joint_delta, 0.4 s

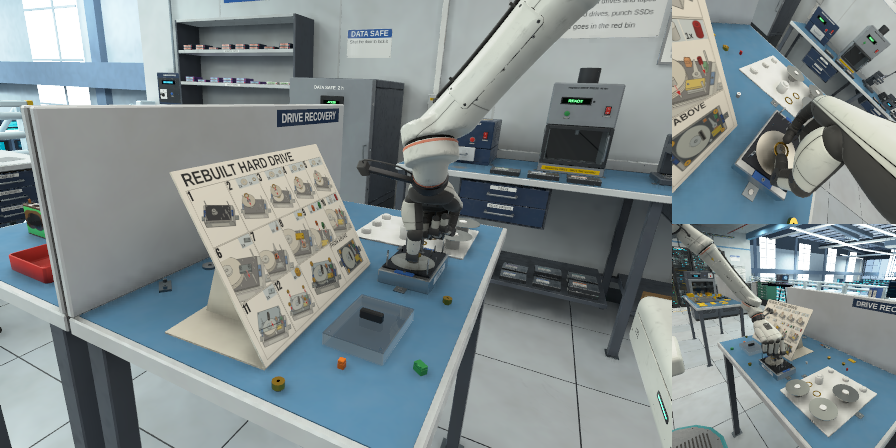R joints 10 23 119 -74 50 108, 552 -218 46, 0 -3 -100, 13 -99 3, 12, tips 24 42 155, 25 88 157, 9 64 88, -15 62 79, -32 60 72. Torso joints 590. Base. Camera 340 571 369, 44 -85 -31, -88 -47 4

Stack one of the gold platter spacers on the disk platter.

R502502499499498501488t501508497i501492497m500500501r500500500l501499500
